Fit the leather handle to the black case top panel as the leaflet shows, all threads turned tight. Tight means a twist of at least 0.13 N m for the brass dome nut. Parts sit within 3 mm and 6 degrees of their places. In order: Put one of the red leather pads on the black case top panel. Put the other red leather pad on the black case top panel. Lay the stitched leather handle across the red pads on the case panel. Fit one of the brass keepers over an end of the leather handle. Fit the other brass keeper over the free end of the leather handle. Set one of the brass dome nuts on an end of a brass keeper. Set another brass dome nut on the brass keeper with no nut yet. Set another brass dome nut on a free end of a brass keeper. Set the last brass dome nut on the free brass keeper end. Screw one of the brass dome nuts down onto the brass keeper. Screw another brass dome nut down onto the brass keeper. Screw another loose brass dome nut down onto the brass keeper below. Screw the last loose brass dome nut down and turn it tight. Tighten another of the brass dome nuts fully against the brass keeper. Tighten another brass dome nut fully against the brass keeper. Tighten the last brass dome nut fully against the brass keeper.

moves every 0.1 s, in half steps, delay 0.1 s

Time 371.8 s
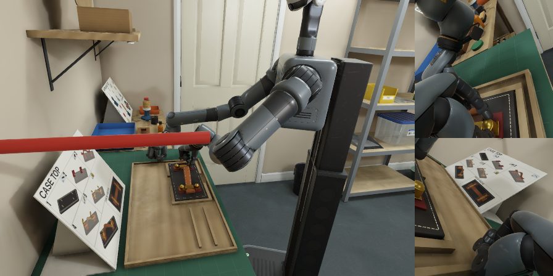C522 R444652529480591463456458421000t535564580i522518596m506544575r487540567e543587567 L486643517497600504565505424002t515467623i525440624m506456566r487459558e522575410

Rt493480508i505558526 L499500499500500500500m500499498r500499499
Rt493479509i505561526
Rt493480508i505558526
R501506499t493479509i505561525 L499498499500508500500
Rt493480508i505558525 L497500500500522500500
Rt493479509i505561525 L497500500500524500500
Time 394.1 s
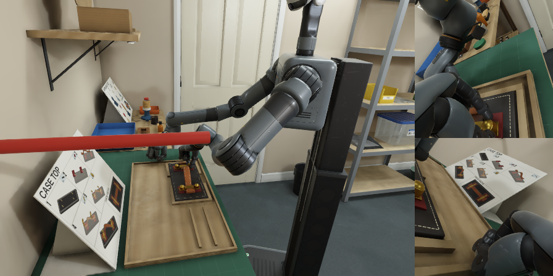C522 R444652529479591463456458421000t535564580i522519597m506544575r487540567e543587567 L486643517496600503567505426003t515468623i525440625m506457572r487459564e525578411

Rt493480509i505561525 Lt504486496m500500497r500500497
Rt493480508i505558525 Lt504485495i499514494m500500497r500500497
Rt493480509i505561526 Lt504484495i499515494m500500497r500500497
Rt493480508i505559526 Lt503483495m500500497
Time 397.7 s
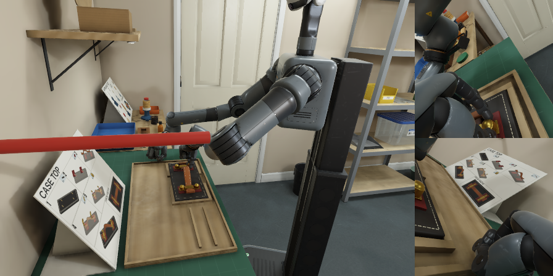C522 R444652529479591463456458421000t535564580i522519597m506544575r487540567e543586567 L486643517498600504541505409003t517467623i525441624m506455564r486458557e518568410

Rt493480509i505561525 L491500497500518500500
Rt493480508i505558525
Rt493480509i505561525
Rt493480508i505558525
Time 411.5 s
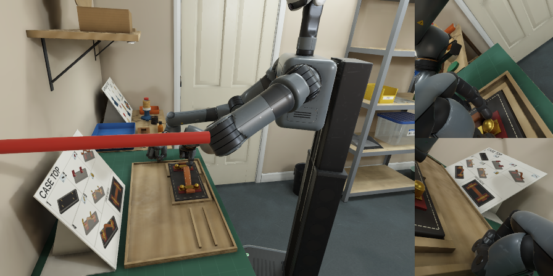C522 R444652529480591463456458421000t535563581i522519597m506544575r487540567e543587567 L485642517498600505531505405009t515471623i525437624m506455564r487458557e515564410

Rt493480509i505561525
Rt493481507i505559525
Rt493480509i505561525
Rt493481507i505559525 L500500500
Rt493480509i505561525 L504500501
Rt493481507i505559525 L506500503500494500500
Rt493480508i505561525 L503500503500482500500
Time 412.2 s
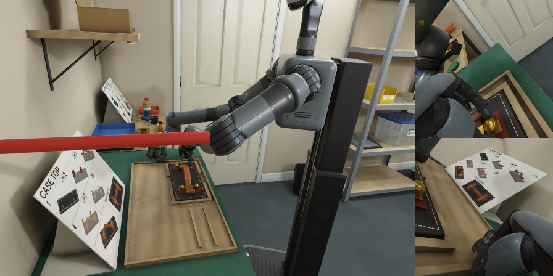C522 R444652529480591463456458421000t535563581i522519597m506544575r487540567e543587567 L485642517498600505531505405009t515471623i525437624m506455565r487458558e516565410

Rt493481507i505559525 L500500500500474500500t501500500m500501503r500501502
Rt493480508i505561525 L500500497500472500500i500499500m500500505r500501505
Rt493481507i505559525 L499502499500472500500t502500501i500499501m500501507r500501505
Rt493480508i505561525 L500502500500472500500m500500506r500501505
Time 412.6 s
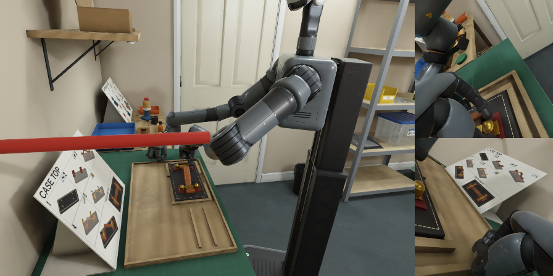C522 R444652529480591463456458421000t535563581i522519597m506544575r487540567e543587567 L486642517498600504549505413009t515471623i525436624m506456568r487459561e521573409

Rt493481507i505559525 L500502500499478501500m500500505r500501504
Rt493480508i505561525
Rt493481507i505559525
Rt493480508i505561525 Lr500500501
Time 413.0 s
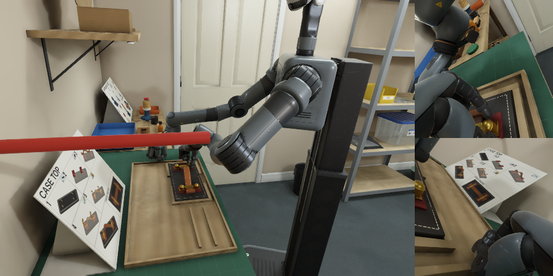C522 R444652529480591463456458421000t535563581i522519597m506544575r487540567e543587567 L486643517497600503559505420009t517472624i525436625m506456574r487460566e524576410

Rt493481507i505559525
Rt493480508i505561525 Lt500494500i499506500
Rt493481507i505559525 L499500499
Rt493480508i505561525 Lt500498500i499506500
Rt493481507i505559525 Lt501493498i500507498
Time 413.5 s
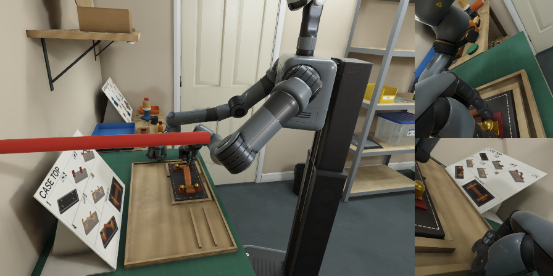C522 R444652529480591463456458421000t535563581i522519597m506544575r487540567e543587567 L486642517497600504559505419006t517470624i525439626m506456575r487460567e524576410

Rt493480508i505561525 Lt502481493i499518492m500500498r500500498
Rt493481507i505559525 Lt504470488i498527486m500500497r500500497
Rt493480508i505561525 Lt504468486i498529484m500500497
Rt493481507i505559525 Lm500500497r500500497
Rt493480508i505561525 Lm500500497r500500497
Rt493481507i505559525 Lm500500497r500500497
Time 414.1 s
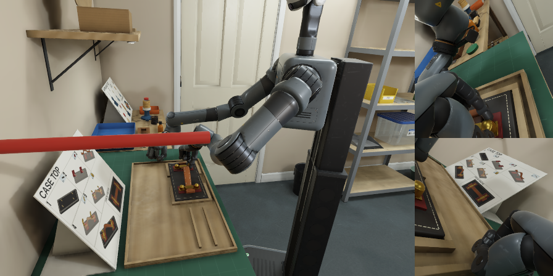C522 R444652529480591463456458421000t535563581i522519597m506544575r487540567e543587567 L486643517497600503559505420002t514467623i525441625m506456570r487460563e524576410

Rt493480508i505561525 Lt508469487i498529485m500500497r500500497
Rt493481507i505559525
Rt493480508i505561525 Lm500500497r500499497
Rt493481507i505559525 L497500497500508500500
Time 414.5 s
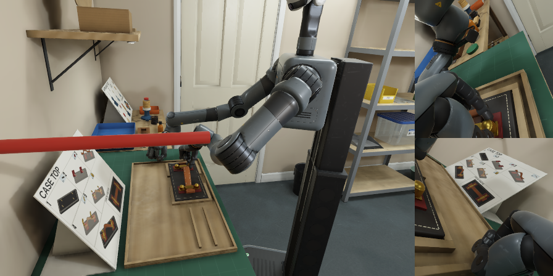C522 R444652529480591463456458421000t535563581i522519597m506544575r487540567e543587567 L486643517497600503559505420002t514467623i525441625m506456567r487460559e524576410

Rt493480508i505561525 L496500499500522500500m500500497
Rt493481507i505559525 L496500499500524500500t508469487m500499498r500499499
Rt493480508i505561524
Rt493481507i505559524 L497500497501504499500
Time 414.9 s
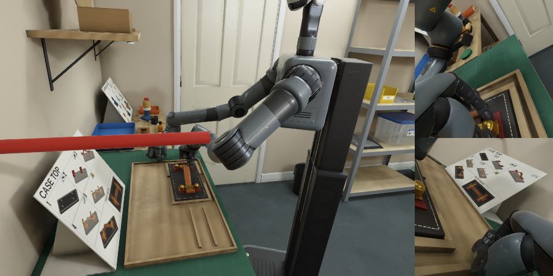C522 R444652529480591463456458421000t535563581i522519598m506544575r487540567e543587567 L486643517497600504549505413003t516467624i525441625m506455564r487458557e521573409

Rt493480508i505561525
Rt493481507i505559525
Rt493480508i505561525 L499500499500508500500
Rt493481507i505559525 L496500499500522500500
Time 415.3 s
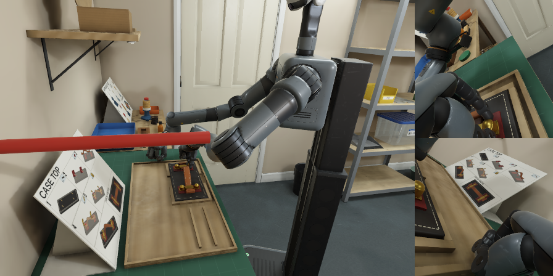C522 R444652529479591463456458421000t535563581i522519597m506544575r487540567e543587567 L486643517498600505548505412003t516467624i525440625m506455564r487458557e520572409

Rt493480508i505561525 L496500499500524500500
Rt493481507i505559525 L496500499500514500500
Rt493480508i505561525
Rt493481507i505559524
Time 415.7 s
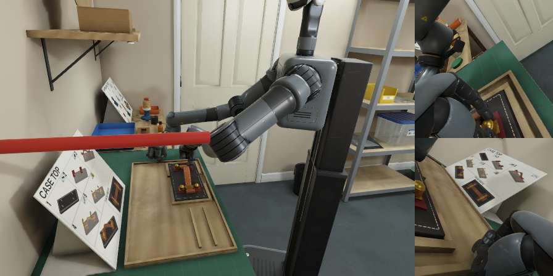C522 R444652529479591463456458421000t535563581i522519598m506544575r487540567e543587567 L486643517498600505536505407004t517468624i525441625m506455564r487458557e517567410

Rt493481508i505561524
Rt493481507i505559524 L494500497500508500500
Rt493480508i505561525 L494500497500522500500
Rt493481507i505559525 L493500499500522500500
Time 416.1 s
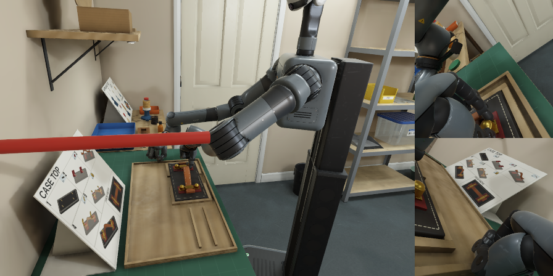C522 R444652529479591463456458421000t535563581i522519598m506544575r487540567e543586567 L486643517499600505529505404002t517467624i525441625m506455564r487458557e515564410

Rt493480508i505561525 L493500499500512500500
Rt493481507i505559524
Rt493481508i505561524
Rt493481507i505559524
Rt493480508i505561525 L493500499499506501500
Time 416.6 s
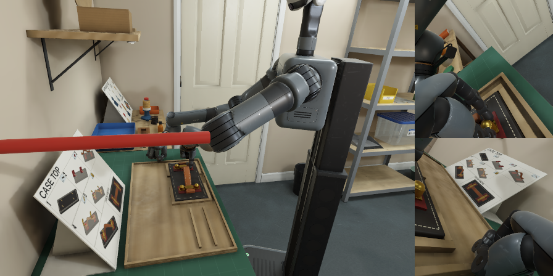C522 R444652529479591463456458421000t535563581i522519597m506544575r487540567e543586567 L486643517499600505524505403003t517467624i525441625m506455564r487458557e514562411

Rt493481507i505559525 L493500499499516501500e475462515
Rt493481508i505561525 L491500497500516500500
Rt493481507i505559524 L491500497500510500500
Rt493480508i505561524 Lt503470487r500499499
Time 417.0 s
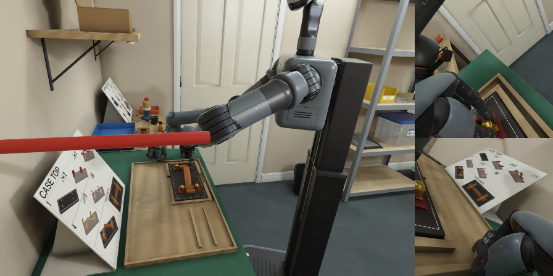C522 R444652529479591463456458421000t535563581i522519598m506544575r487540567e543586567 L486643517499600505515505401003t518467624i525441625m506455564r487458557e510556413

Rt493481507i505559524 L493500499500500500500
Rt493480508i505561525
Rt493481507i505559525
Rt493481508i505561525 L493500499500496500500
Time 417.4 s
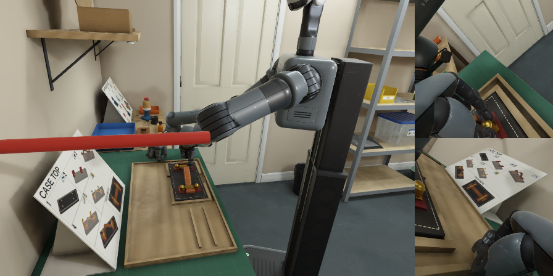C522 R444652529479591463456458421000t535563581i522519597m506544575r487540567e543586567 L486643517499600505515505401003t518467624i525441625m506455564r486457556e510556413

Rt493481507i505559525 L491500497500488500500
Rt493480508i505561524 L493500499499484501500
Rt493481507i505559524 L493500499500482503500
Rt493481508i505561524 L491500497501486501500
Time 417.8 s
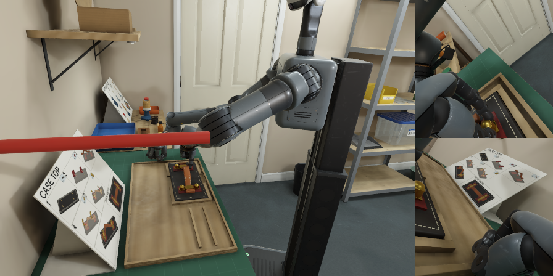C522 R444652529479591463456458421000t535563581i522519598m506544575r487540567e543586567 L486643517499600504524504403002t517467624i525441625m506455564r486457556e513561411

Rt493481507i505559525
Rt493480508i505561525
Rt493481507i505559525
Rt493481508i505561524
Rt493481507i505559524 L499502499500500500500
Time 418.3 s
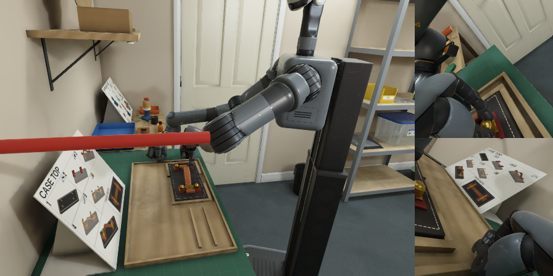C522 R444652529479591463456458421000t535563581i522520598m506544575r487540567e543586567 L486643517499600505528505404002t516466623i525441625m506455564r486457556e514563411

Rt493480508i505561524
Rt493481507i505559525
Rt493481508i505561525 L496500499
Rt493481507i505559525 L499500499
Rt493481508i505561524
Rt493481507i505559524
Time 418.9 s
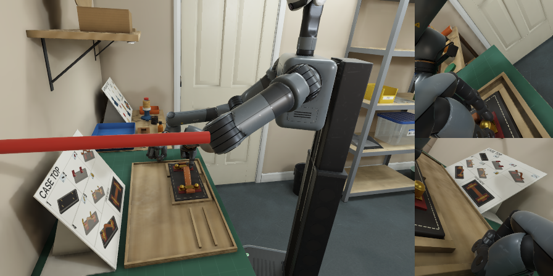C522 R444652529479591463456458421000t535563581i522519598m506544575r487540567e543586567 L487643517499600505528505404000t514466623i524444624m506455564r486457556e515563410

Rt493481508i505561524
Rt493481507i505559525 Lt503478489i499512492
Rt493481508i505561526
Rt493481507i505559526 Lt503479489i499511493
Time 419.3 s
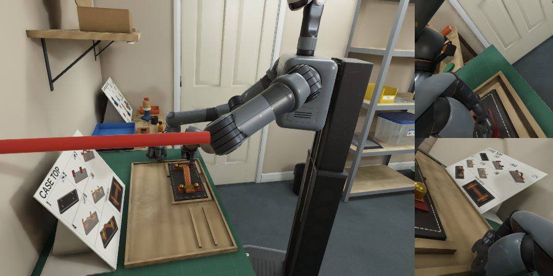C522 R444652529479591463456458421000t535563581i522519597m506544575r487540567e543586567 L488643516499600504528504404000t516458621i523457619m506455564r486457556e515563410

Rt493481508i505561525 L490496507t503485492i500506496m500501501r500500502
Rt493481507i505559525 Lt501500498i501492502m500501505r500501505
Rt493481508i505561525 Lt500514502i502478506m500503508r500504507
Rt493481507i505559525 Lt500517503i502474508m500501508r500502507
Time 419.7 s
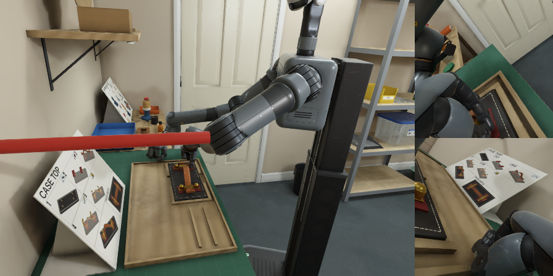C522 R444652529479591463456458421000t535563581i522519597m506544575r487540567e543586567 L488643516499600505528505404000t513460620i523456618m506456567r487458559e515563410

Rt493481508i505561525 Li502474508m500499506r500500506
Rt493481507i505559524 Lt500507501i502474508m500499504r500499504
Rt493481508i505561524 Lt501501500i502473507r500500502
Rt493481507i505559525 Li501483503m500500501
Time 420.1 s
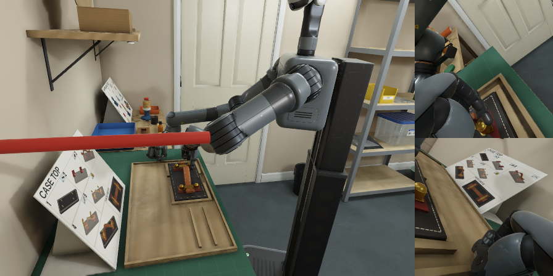C522 R444652529479591463456458421000t535563581i522519597m506544575r487540567e543586567 L487642517498600505528505404015t514475623i525432626m506456575r487459567e514563411

Rt493481508i505561525 Lt501498500i500502499
Rt493481507i505559525 Lt501498500i499509498
Rt493481508i505561525 L499500499
Rt493481507i505559525 L493498499i500505499
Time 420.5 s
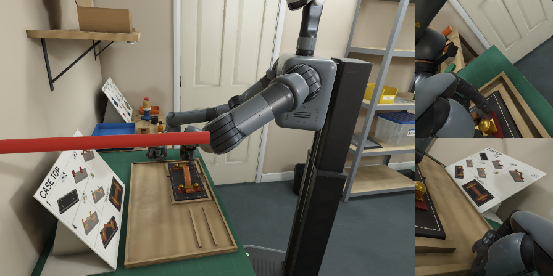C522 R444652530479591463456458421000t535563581i522519597m506544575r487540567e543586567 L487643517499600505528505404013t515473623i525431625m506456575r487460567e514563411

Rt493481508i505561525 L493498499t501499501
Rt493481507i505559525
Rt493480508i505561524 Li500502500
Rt493481507i505559524
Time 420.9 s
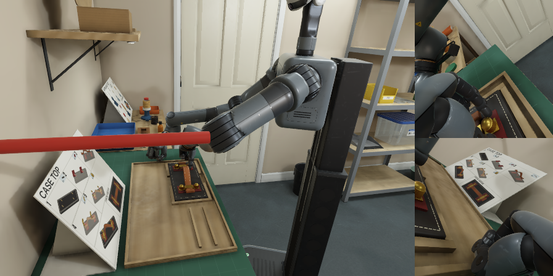C522 R444652530479591463456458421000t535563581i522519597m506544575r487540567e543586567 L486642517499600505528505404011t516472624i525435625m506456575r487460567e514562411

Rt493481508i505561525 Li500501500
Rt493481507i505559525 Li500501500
Rt493481508i505561525 L499500501
Rt493481507i505559524 L497500503
Rt493481508i505561524 L499500504500496500500i500501500
Rt493481507i505559525 L500500503499484501500
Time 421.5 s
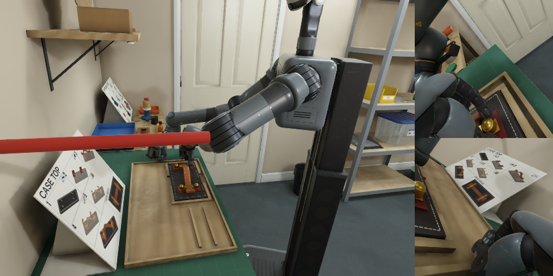C522 R444652529480591463456458421000t535563581i522519597m506544575r487540567e543586567 L485642517499600505529505404010t516472624i525435625m506456575r487460567e514563411

Rt493481508i505561525 L501500501499474501500
Rt493481507i505559525 L500500500500472500500
Rt493481508i505561525 L500500500501470501500
Rt493481507i505559525 L500500500501470501500
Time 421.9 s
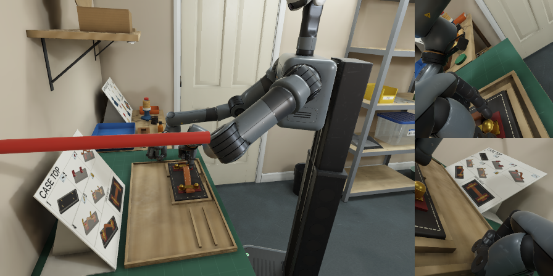C522 R444652529480591463456458421000t535563581i522519597m506544575r487540567e543586567 L485642518498600504548505413010t516472624i525436625m506456575r487460567e520572410

Rt493481508i505561525 L501500499500470500500
Rt493481507i505559525 L501502499500470500500
Rt493481508i505561525 L500502500500474503500
Rt493481507i505559525
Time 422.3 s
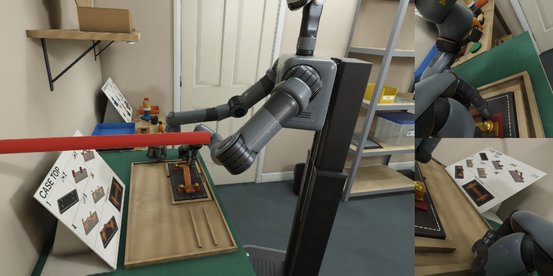C522 R444652530480591463456458421000t535563581i522519598m506544575r487540567e543586567 L485642517496600504566505425010t516472624i525436625m506456575r487460567e525579411

Rt493481508i505561525
Rt493481507i505559524 L499502499500500500500
Rt493481508i505561524
Rt493481507i505559524 L500500500
Rt493481508i505561525 Lt501498500i500501500
Rt493481507i505559525 Lt500494500i499505500
Rt493481508i505561525 L500500497t500494500
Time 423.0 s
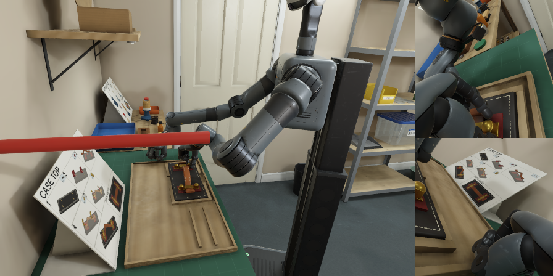C522 R444652530479591463456458421000t535563581i522519597m506544575r487540567e543586567 L485642517496600504567505426009t517471624i525436625m506456575r487460567e526580411

Rt493481507i505559525 Lt500499500i499506500
Rt493481508i505561525 Lt501496499i500504499
Rt493481507i505559525 Lt502484495i499515494m500500498r500500498
Rt493481508i505561524 Lt503473490i498525488m500500497r500500497
Rt493481507i505559524 Lt504468486i498529484m500500497r500500497
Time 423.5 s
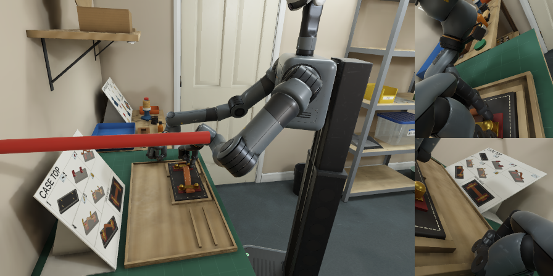C522 R444652530479591463456458421000t535563581i522520598m506544575r487540567e543586567 L486642517496600504567505426003t517468624i525441625m506456574r487460566e526580411

Rt493481508i505561524 L497500497m500500497r500500497
Rt493481507i505559525 Li498529485m500500497r500500497
Rt493481508i505561525 Lm500500497r500500497
Rt493481507i505559525 Lm500500497r500500497
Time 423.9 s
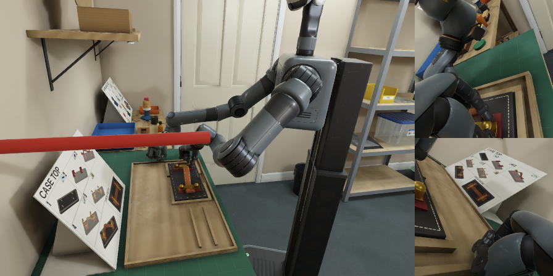C522 R444652530479591463456458421000t535563581i522520598m506544575r487540567e543586567 L486643517496600504567505426002t515467623i525441625m506456570r487460562e526580411

Rt493481508i505561524
Rt493481507i505559524 Lm500500497r500499497
Rt493481508i505561524 L493500496500508500500
Rt493481507i505559524 L493500496500516500500m500500497r500499498
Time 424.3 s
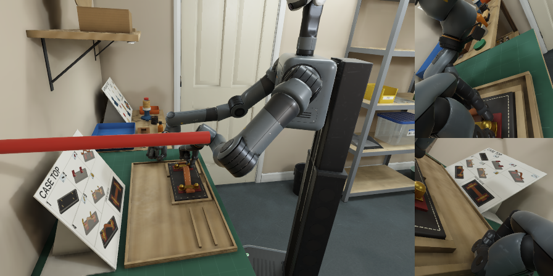C522 R444652530479591463456458421000t535563581i522520598m506544575r487540567e543586567 L486643517496600504566505425002t516467623i525441625m506456566r487459558e526579411

Rt493481508i505561524 L493500496500514500500
Rt493481507i505559524
Rt493481508i505561525 Lm500499499r500499499
Rt493481507i505559525 L491500495499502501500
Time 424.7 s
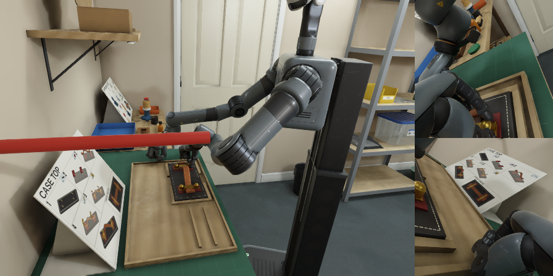C522 R444652530479591463456458421000t535563581i522520598m506544575r487540567e543586567 L487643518497600505561505421000t515466623i524443624m506456564r487458557e524577410

Rt493481508i505561525 L487498493
Rt493481507i505559524 L497502497500500500500
Rt493481508i505561524
Rt493481507i505559524 Lt506472488i499518490
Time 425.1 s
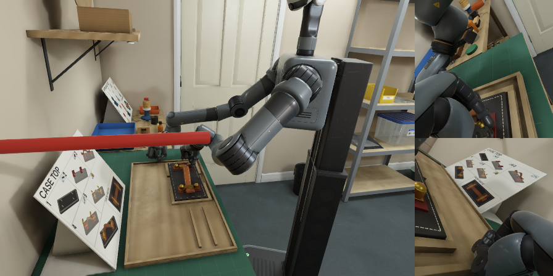C522 R444652530479591463456458421000t535563581i522520598m506544575r487540567e543586567 L488643517498600504561505421000t514461621i523457618m506455564r486457556e525578410

Rt493481508i505561524 Li499511493
Rt493481507i505559524 Lt506475489i499511493
Rt493481508i505561524 Lt506474489i499512493
R500508497t493481507i505559524 L489496506t506477490i499510494
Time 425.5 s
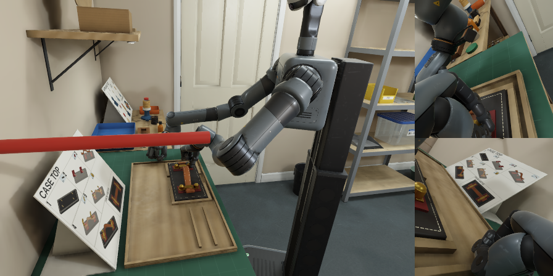C522 R444652529479591463456458421000t535563581i522520598m506544575r487540567e543586567 L488643517498600504561505421000t513459621i523459618m506455564r486457556e525578410

Rt493481508i505561524 Lt504489495i500498500m500501504r500501503
Rt493481507i505559524 Lt503506500i502482505m500500506r500503507
Rt493481508i505561525 Lt502514502i502475507m500502508r500501506
Rt493481507i505559525 Lt501515502i502474507m500501507r500501506
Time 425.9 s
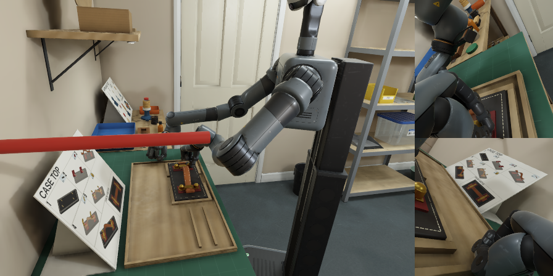C522 R444652529479591463456458421000t535563581i522520597m506544575r487540567e543586567 L488643518498600505560505421000t515465622i524453619m506456570r487460562e525578410

Rt493481508i505561525 Lt501510502i502475507m500500505r500500505
R500508497t493481507i505559524 Lt500503500
Rt493481508i505561524 L499500499t501499500i500499500
Rt493481507i505559524 Li500505499
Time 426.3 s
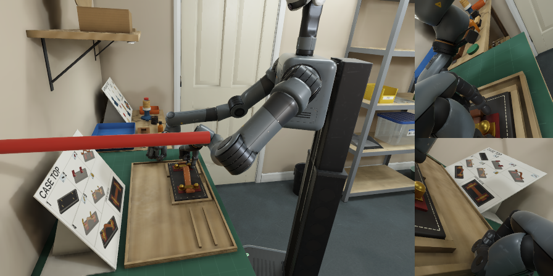C522 R444652530479591463456458421000t535563581i522520598m506544575r487540567e543586567 L486643518497600504560505421015t515474623i526429626m506456575r487460567e524577410

Rt493481508i505561524
Rt493481507i505559524 L497500497
Rt493481508i505561524 L493498496t501499500
Rt493481507i505559524 L490498496499500501500i500502500
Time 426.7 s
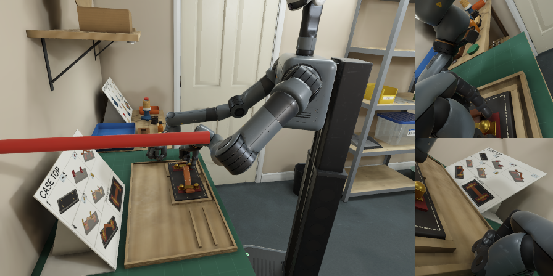C522 R444652530479591463456458421000t535563581i522520598m506544575r487540567e543586567 L486643517497600504560505420012t516473623i525434625m506456575r487460567e524577410

Rt493481508i505561525
Rt493481507i505559525 L499500499i500501500
Rt493481508i505561525
Rt493481507i505559524
Rt493481508i505561524 L499500499500498500500
Rt493481507i505559524 L500500500500492500500
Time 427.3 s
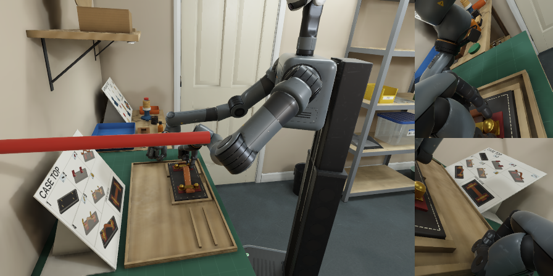C522 R444652530479591463456458421000t535562581i522520598m506544575r487540567e543586567 L485642517496600504561505421010t517472623i525436625m506456575r487460567e524577410

Rt493481508i505561524 L500500500500490500500
Rt493481507i505559524 L500500500500494500500
Rt493481508i505561524
Rt493481507i505559524
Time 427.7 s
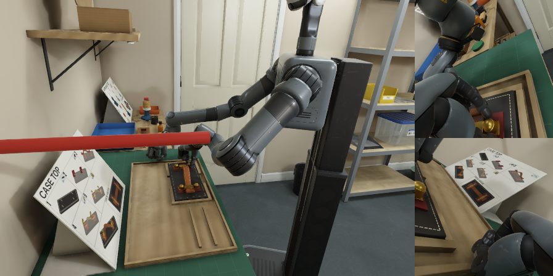C522 R444652530479591463456458421000t535562581i522520597m506544575r487540567e543586567 L485642517496600504565505424010t517472623i525436625m506456575r487460567e525578411

Rt493481508i505561525
Rt493481507i505559525 L500502500t500496500i499504500
Rt493481508i505561525 Li499505500
Rt493481507i505559524 Lt500496500i499505500
Rt493481508i505561524 Lt500499500i500503499
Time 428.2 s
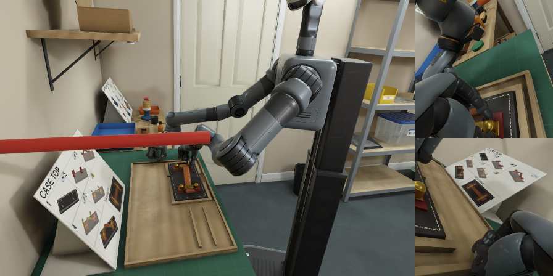C522 R444652530479591463456458421000t535562581i522520598m506544575r487540567e543586567 L485643517496600504565505424005t517469623i525439625m506456574r487460567e525579411

Rt493481507i505559524 Lt501489497i499512496m500500498r500500498
Rt493481508i505561524 Lt502479493i498521491m500500497r500500497
Rt493481507i505559524 Lt504473489i498527487m500500497
Rt493481508i505561524 Lm500500497r500500497
Rt493481507i505559524 Lt505471488i497529485m500500497r500500497
Rt493481508i505561525 L497500500m500500497r500500497
Rt493481507i505559525 Lt506472488m500500497r500500497
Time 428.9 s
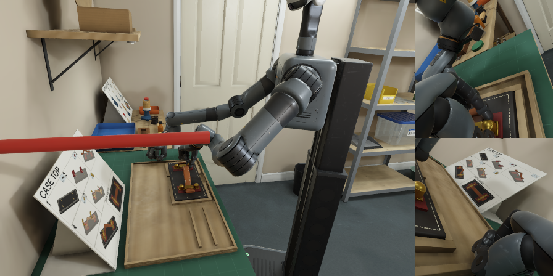C522 R444652530479591463456458421000t535562581i522520598m506544575r487540567e543586567 L485643517496600504565505424002t514467623i525441625m506456569r487460562e525579411

Rt493481508i505561525 Lm500500497r500500497
Rt493481507i505559524
Rt493481508i505561524 Lt508471488m500500497r500499498
Rt493481507i505559524
Rt493481508i505561524
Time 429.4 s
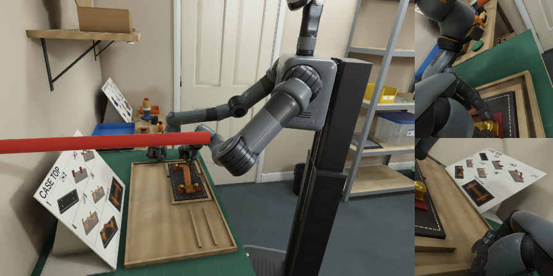C522 R444652530479591463456458421000t535562581i522520598m506544575r487540567e543586567 L485643517496600504565505424002t514467623i525441624m506456565r487459558e525579411

Rt493481507i505559524 Lt508476491i498523489m500499498r500499498
Rt493481508i505561524 Lt507483495i499517493
Rt493481507i505559524 Lt507487496i499513495r500499499
Rt493481508i505561524 L499500499500506500500
